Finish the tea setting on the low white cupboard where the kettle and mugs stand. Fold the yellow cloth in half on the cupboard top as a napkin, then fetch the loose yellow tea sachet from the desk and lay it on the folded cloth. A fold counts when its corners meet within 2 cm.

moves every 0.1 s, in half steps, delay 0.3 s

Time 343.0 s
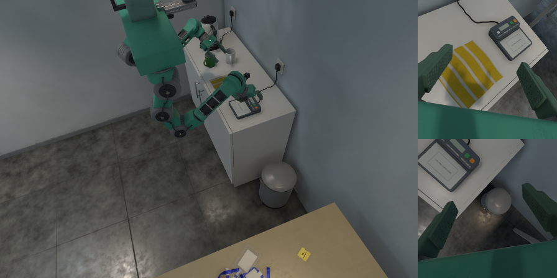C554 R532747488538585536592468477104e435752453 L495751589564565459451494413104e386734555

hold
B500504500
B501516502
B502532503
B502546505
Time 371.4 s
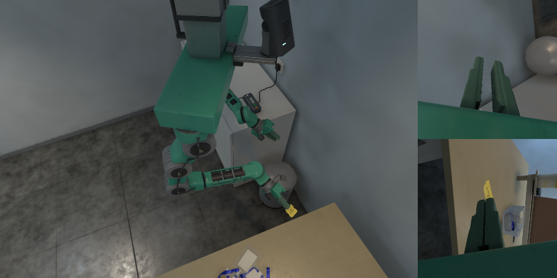C554 R568795353564549441539413470000e435744371 L565776439574565480438576517014e479737537

R533460547509468508500
R533474544509472508500
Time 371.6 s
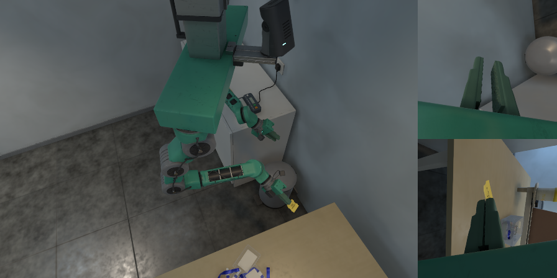C554 R569788357569553452546415472000e433743372 L565776439574565480438576517014e479737537

R530486536507478507500
R522494526504484504500
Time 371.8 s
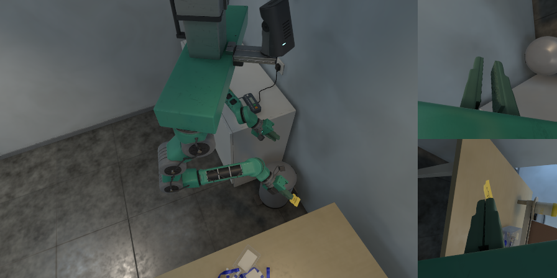C554 R572783362573557462552418475000e433742373 L565776439574565480438576517014e479737537

R511500515
R503500506
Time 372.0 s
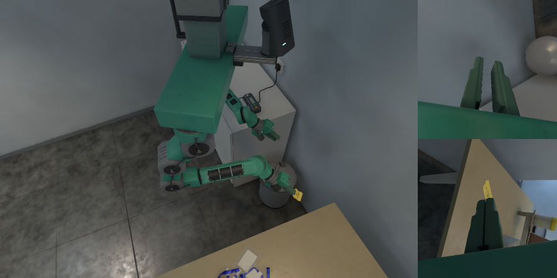C554 R576781366574560470556420478000e435743374 L565776439574565480438576517014e479737537

hold
hold
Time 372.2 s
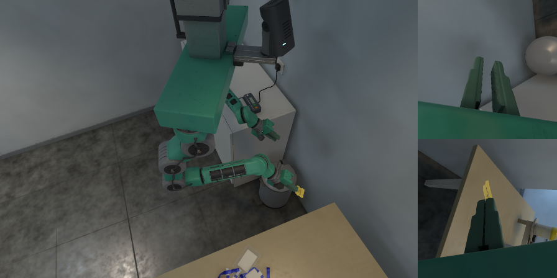C554 R578781369575561475558421480000e436743374 L565776439574565480438576517014e479737537

B499502502
B496505506
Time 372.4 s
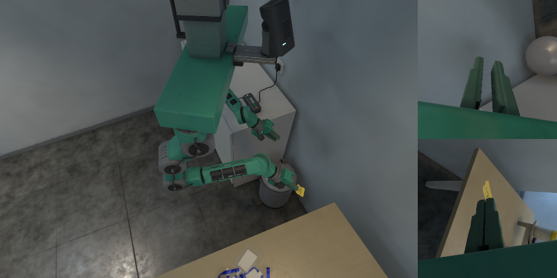C554 R578780369575561475558421480000e436743374 L565776439574565480438576517014e479737537

B492511512
B487517518
B483523525
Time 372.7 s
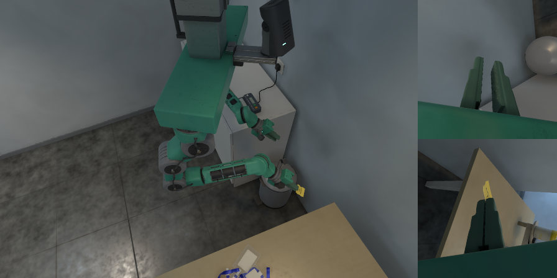C554 R578780370575561475558421480000e436743375 L565776439574565480438576517014e478737538

B478529532
B474534538
